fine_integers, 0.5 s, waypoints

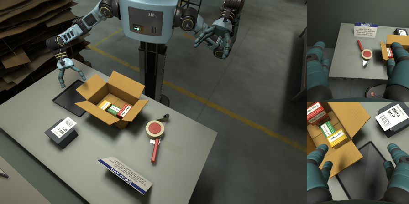R 460 -334 214, 43 45 -78, 65 -75 -8, 105, tips 19 -61 131, 19 61 131, -19 61 131, -19 -60 131. L 352 358 508, 81 -26 -53, -27 -96 6, 112, tips 19 66 131, 19 -66 131, -19 -66 131, -19 66 131. Base. Camera 1009 253 914, -60 -12 -79, -25 97 4
45993,-33390,21427,-25541,-9114,-8532,10498,1879,-6051,13124,1857,6067,13140,-1857,6060,13116,-1857,-6021,13140,35157,35836,50827,25748,-3151,14203,11170,1857,6610,13104,1857,-6615,13100,-1857,-6615,13100,-1857,6614,13101,0,0,0

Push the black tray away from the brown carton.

47671,-43502,15376,-29075,-1589,-10121,10492,1879,-6053,13125,1857,6001,13135,-1857,6004,13125,-1857,-6026,13134,35138,35836,50833,25752,-3146,14213,11170,1857,6612,13103,1857,-6616,13100,-1857,-6616,13100,-1857,6616,13100,-1,2,-1
